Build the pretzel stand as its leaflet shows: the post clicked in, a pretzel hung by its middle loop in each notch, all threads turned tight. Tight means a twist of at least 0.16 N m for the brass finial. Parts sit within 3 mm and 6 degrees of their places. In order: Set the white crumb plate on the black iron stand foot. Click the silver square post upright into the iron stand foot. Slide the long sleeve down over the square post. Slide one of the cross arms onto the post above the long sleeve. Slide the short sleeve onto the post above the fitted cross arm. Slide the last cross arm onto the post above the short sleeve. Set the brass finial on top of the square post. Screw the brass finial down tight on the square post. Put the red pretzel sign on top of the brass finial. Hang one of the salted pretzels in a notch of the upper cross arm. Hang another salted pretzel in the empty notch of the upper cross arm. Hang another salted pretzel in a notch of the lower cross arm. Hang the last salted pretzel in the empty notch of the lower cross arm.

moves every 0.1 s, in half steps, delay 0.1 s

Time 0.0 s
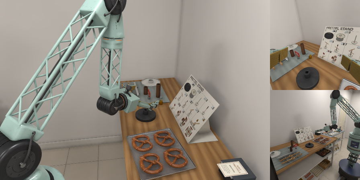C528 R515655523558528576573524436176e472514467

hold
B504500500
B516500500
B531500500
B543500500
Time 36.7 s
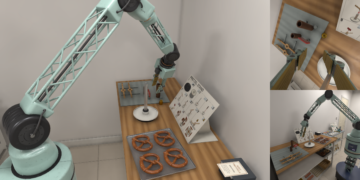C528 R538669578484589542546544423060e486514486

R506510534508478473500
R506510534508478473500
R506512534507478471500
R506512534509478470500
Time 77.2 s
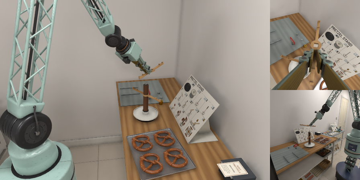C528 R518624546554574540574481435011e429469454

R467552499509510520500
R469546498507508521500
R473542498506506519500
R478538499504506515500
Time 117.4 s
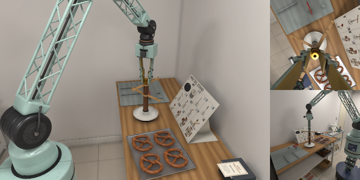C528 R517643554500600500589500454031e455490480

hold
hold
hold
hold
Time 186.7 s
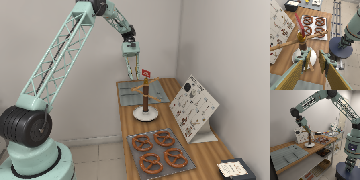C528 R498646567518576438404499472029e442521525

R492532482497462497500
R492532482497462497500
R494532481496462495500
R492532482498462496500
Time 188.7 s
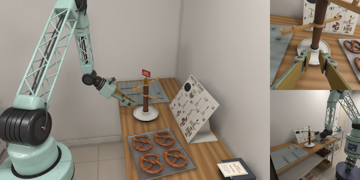C528 R492689551578561510513500401029e423521531

R498532501501478497500
R500510500
hold
hold
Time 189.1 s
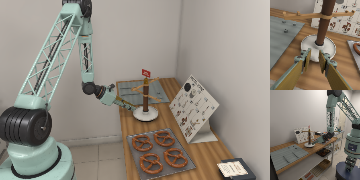C528 R491694551578560521526500403029e426526534

hold
hold
R500500500 B498500500
B491501500
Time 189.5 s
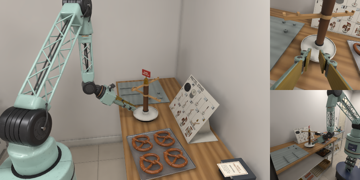C528 R491694551577560520526500403029e426526534

B481501500
B471500500
B463500500
B455500500
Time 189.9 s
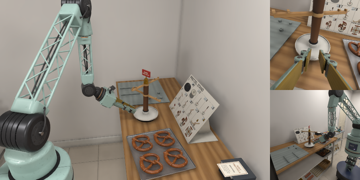C528 R492694540577560520525499403029e427526523

B448500500
B442500499
B439500499
B437500500
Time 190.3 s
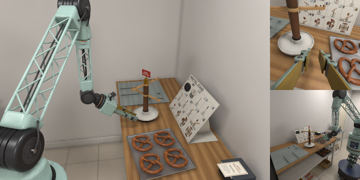C528 R496694515578560520525500403029e430526498

B436500500
B437501500
B439501500
B442500500
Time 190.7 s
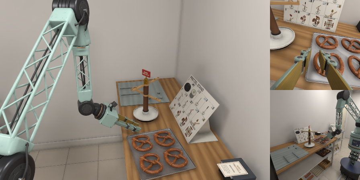C528 R499694488577560520526500403029e434526471

B448500499
B455500499
B462500500
B470500500
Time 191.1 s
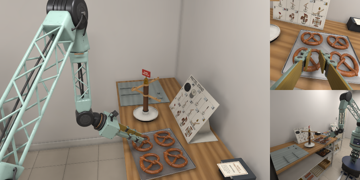C528 R502694468577560520526500403029e437526451

B480500500
B491500500
hold
hold
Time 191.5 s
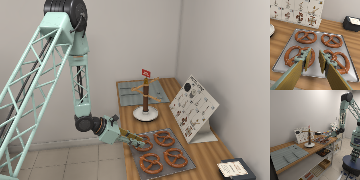C528 R502694463577560521526500403029e437526445

hold
hold
R503504501
R513522505
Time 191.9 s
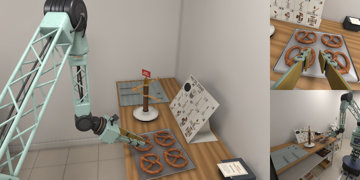C528 R503695463577560520525500403029e437526446

R525542509500498500500
R530548509
R525542509
R520536507
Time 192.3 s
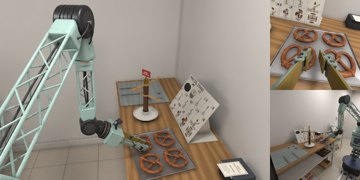C528 R508704464577560520526499403029e444535450

R518530507
R512518502
hold
hold
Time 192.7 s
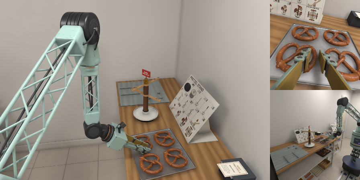C528 R511708465577560521526500403029e447539452

R500498500500498500471
hold
R500500500
hold
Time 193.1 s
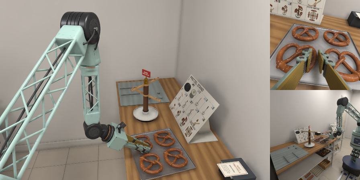C528 R511708465577560521527500404020e447539452

hold
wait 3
R500484500
R498466501
R498450501501502502500
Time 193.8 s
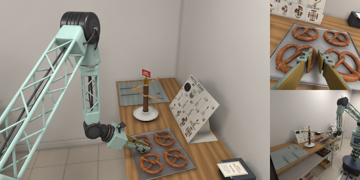C528 R511706465577560521527499404019e446536450

R499444503504506505500
R496446511512516508500
R491452519520522511500
R488464527523526512500
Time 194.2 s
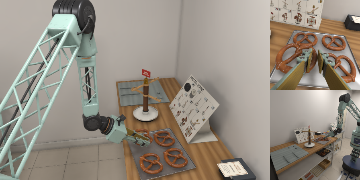C528 R510694467576562519519507402019e442523442

R484468529523526512500
R482472534523526512500
R481474532522524515500
R484476533523524514500
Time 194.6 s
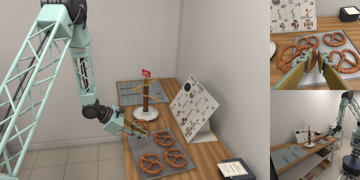C528 R506688473574566515498524403019e437516437

R485478530523524514500
R485480530523524514500
R485480530523524514500
R483482531523524514500
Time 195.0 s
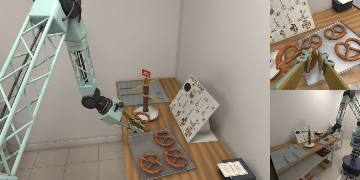C528 R503683480570570513477539411019e434511434

R483482531523524514500
R485482530523524514500
R485482530523524514500
R484484529523524514500
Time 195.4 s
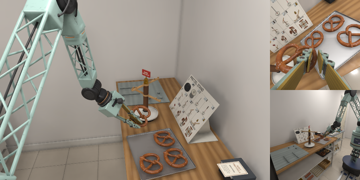C528 R499679487565575512456550425019e433507431

R484484529523524514500
R487484530523524514500
R485484530523524514500
R484484529523524514500
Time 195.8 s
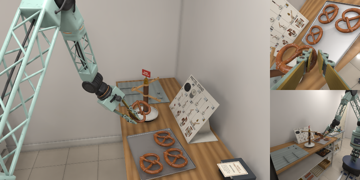C528 R496676493560579513438556445019e432505428

R485486530523524514500
R487486530523524514500
R486486528523524514500
R484484529523524514500
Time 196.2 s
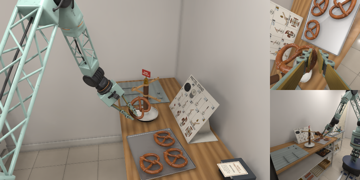C528 R493673499555582516424557468019e431503426

R485484530523524514500
R485484530523524514500
R485486530523524514500
R483486531523524514500
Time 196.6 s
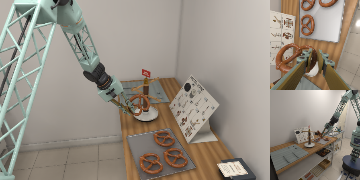C528 R489670506550584520415552493019e431501424

R485486530523524514500
R485484530523524514500
R484484533523524514500
R484484533523524514500
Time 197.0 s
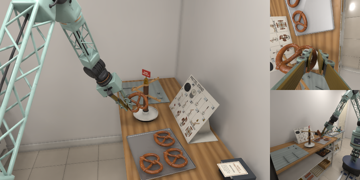C528 R486667513546585525411542519019e430500423

R484484533524524511500
R484484533524524511500
R482482534523524514500
R482482534523524514500
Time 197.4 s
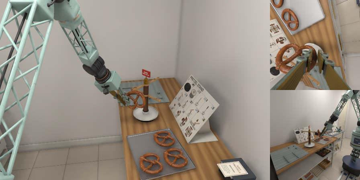C528 R482663520543585531414528542019e429499423

R482482534523524512500
R480480539524524511500
R480480539523524512500
R480478539523524514500
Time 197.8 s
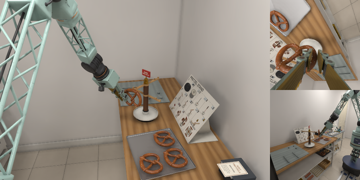C528 R478660528541583537422511562019e427498423

R482478538523522512500
R489486524514514507500
hold
R501498502
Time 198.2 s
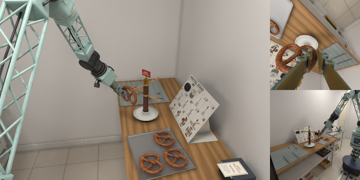C528 R475656534541581541431498572019e425499423

R500498500502498499500
hold
hold
R508500508499502498500
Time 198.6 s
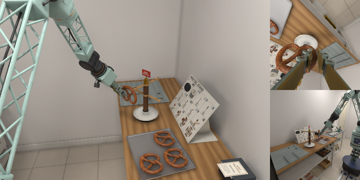C528 R475656534541581543430497572019e425498423

R517500514498502494500
R525502522
R528500525
R530498529
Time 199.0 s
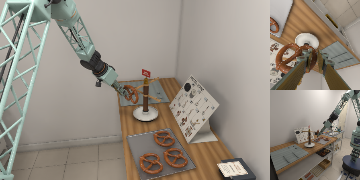C528 R479656538543580541431500572019e427501426

R527500528502500499500
R519502520
R508504509
R502506504
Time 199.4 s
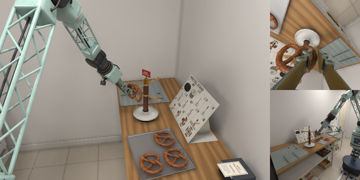C528 R484657543543581541431500573019e429504428

R500508500
R500510500
R500510500
R500510500
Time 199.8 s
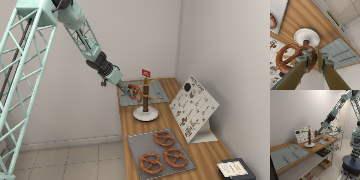C528 R484659543543580542431499573019e430505429

R500508500
hold
hold
hold
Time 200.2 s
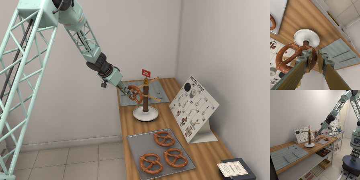C528 R484660543543580542431499573019e430506430

hold
R500500500500500500510
hold
hold
hold
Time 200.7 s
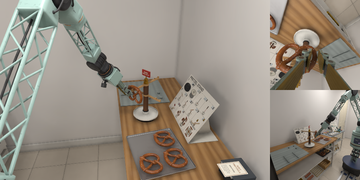C528 R484660543543580542431499573029e430506430

hold
hold
R489492490
R478480479
R469468470
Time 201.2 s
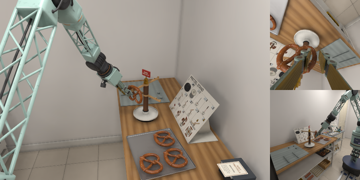C528 R482658541543580542431499573029e428503428

R466470462497500499500
R471476454488492498500
R480486448481482495500
R496502445473478494500
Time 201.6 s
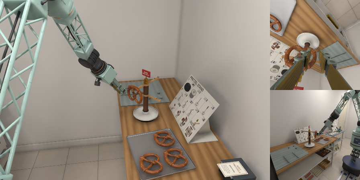C528 R476653531542581540426505567029e424496420

R506514447471476493500
R515522450471476493500
R518524451471476493500
R517524453471478493500
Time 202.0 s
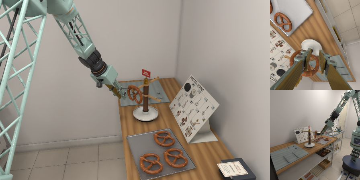C528 R478656520541586531416522550029e426495418

R517524458471478493500
R518522460472476490500
R518522462473476492500
R518520462473478492500
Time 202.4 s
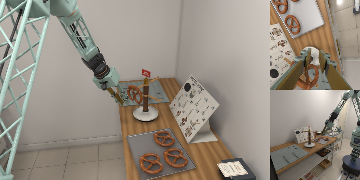C528 R482661511542589521411535528029e429496419

R519522463473478492500
R517522464472476490500
R519522463472476490500
R519522463472476490500
